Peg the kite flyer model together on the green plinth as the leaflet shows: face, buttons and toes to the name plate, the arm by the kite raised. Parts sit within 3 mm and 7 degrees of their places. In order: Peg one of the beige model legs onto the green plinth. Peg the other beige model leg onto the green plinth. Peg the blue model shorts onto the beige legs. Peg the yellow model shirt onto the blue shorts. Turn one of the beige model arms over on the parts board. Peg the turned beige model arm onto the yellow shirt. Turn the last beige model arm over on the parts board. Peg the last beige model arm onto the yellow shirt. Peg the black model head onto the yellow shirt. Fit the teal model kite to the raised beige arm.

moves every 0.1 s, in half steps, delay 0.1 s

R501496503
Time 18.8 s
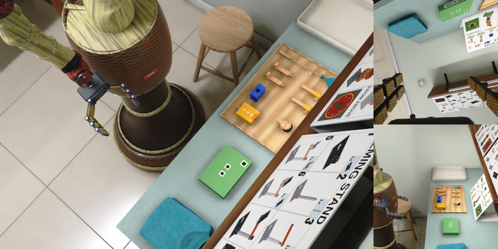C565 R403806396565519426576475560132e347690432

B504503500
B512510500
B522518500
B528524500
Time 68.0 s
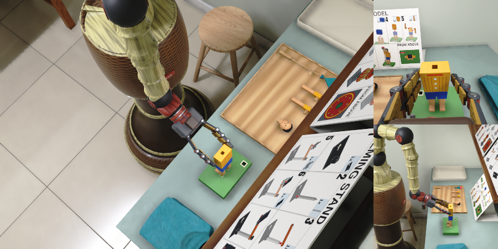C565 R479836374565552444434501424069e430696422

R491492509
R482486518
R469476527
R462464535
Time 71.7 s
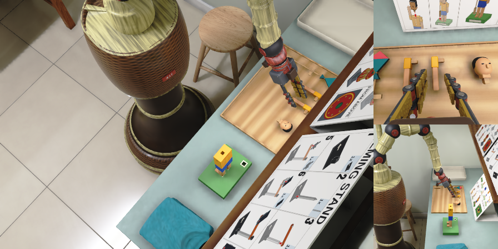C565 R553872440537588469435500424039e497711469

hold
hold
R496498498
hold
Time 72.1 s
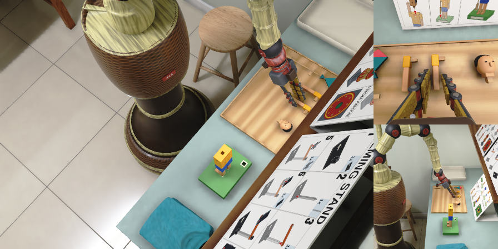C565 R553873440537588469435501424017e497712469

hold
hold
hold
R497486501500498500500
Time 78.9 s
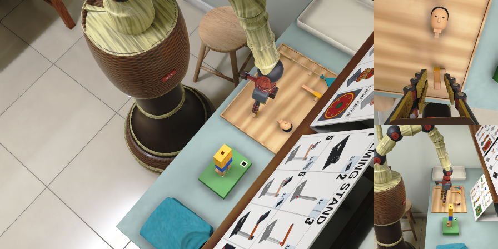C565 R515862432499600501451500413037e487692447

R493500505467500441500
R490502506469500442500
R491502509472500445500
R490502506475500452500
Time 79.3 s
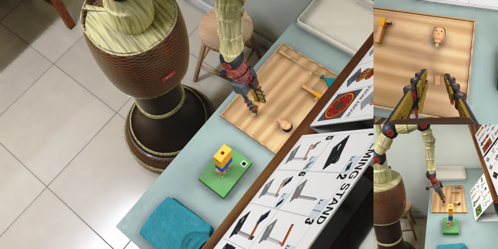C565 R514862433538590479451500413037e483695449

R493500505479500458500
R494500504486498470500
R496500503491498482500
R498500499494500490500
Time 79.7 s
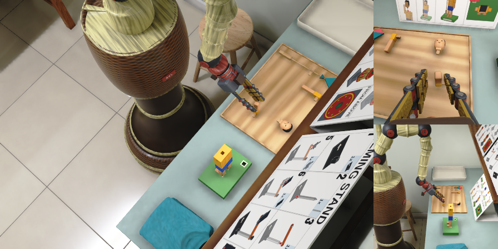C565 R513862433557577470452501412037e484705447

hold
hold
hold
R496500498
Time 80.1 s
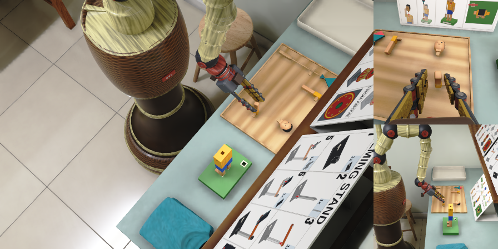C565 R512863433558575469452501412037e485707448

R496500495500500500471
R496500494499500502500
R496500494
hold
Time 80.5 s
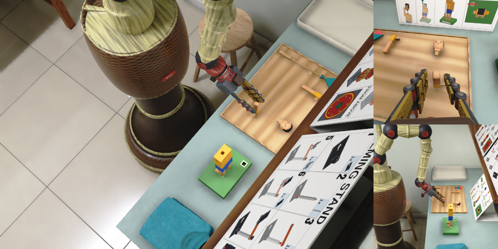C565 R512863432557576469452500412036e484707447

hold
hold
hold
hold
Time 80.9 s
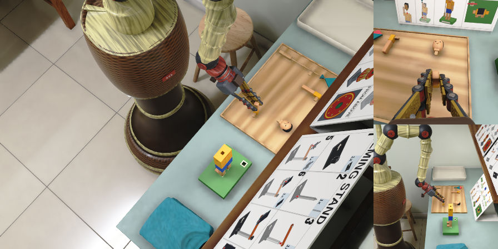C565 R512864432557576469452500412015e484707446

R497486501
R497474501
R498450499
R496430498
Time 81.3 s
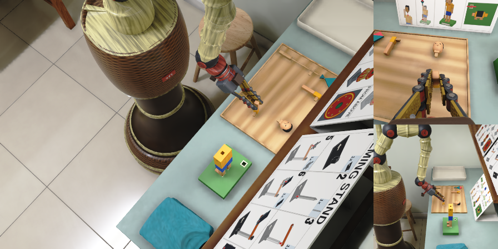C565 R512859432557576468452500412014e482702448

R493406492500502500500
R488394480500504500500
R480398456500506500500
R468412430500510500500
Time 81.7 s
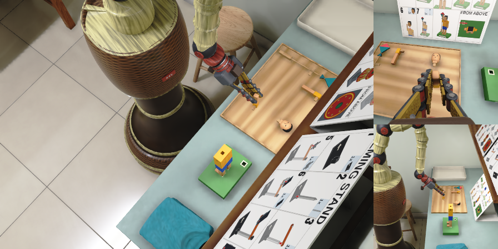C565 R510839428556576467450500414014e470682450

R462426411500512500500
R458434402500514500500
R457440400500514500500
R456440401500514500500
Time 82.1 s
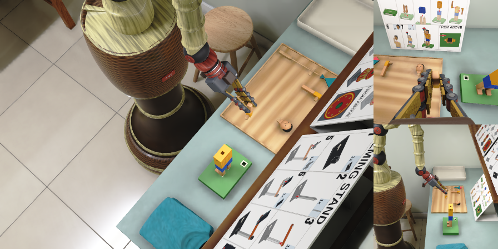C565 R502825409554576463442501418014e453669445

R458444407497514501500
R458452416497512501500
R462472429498508499500
R465492444500506500500
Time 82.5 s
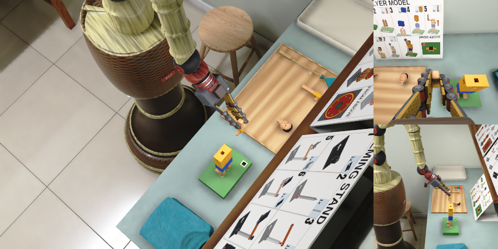C565 R495816391551576459437501423014e442663442

R473506461
R480508477
R489504490
hold
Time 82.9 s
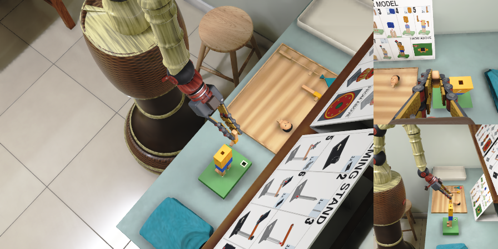C565 R491818385550576458435501424014e440665438

hold
hold
hold
R493496496498502499500
